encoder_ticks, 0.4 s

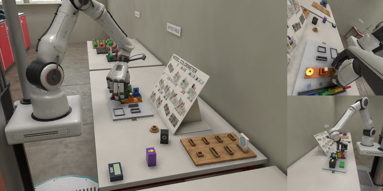R joints -40 28 107 -41 96 138, 409 212 48, 1 0 -100, -51 -86 0, 32, tips 21 40 177, 34 93 178, 9 92 177, -14 57 93, -31 57 83. Torso joints 471. Base. Camera 245 -1022 592, 21 89 -40, 97 -23 -1
1588,2370,3265,1584,3138,3614,32,21,40,177,34,93,178,9,92,177,-14,57,93,-31,57,83,471,0,0,2048

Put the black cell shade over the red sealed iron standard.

1588,2349,3262,1571,3171,3595,31,21,40,177,34,93,178,8,93,177,-14,57,94,-30,56,84,471,0,0,2048
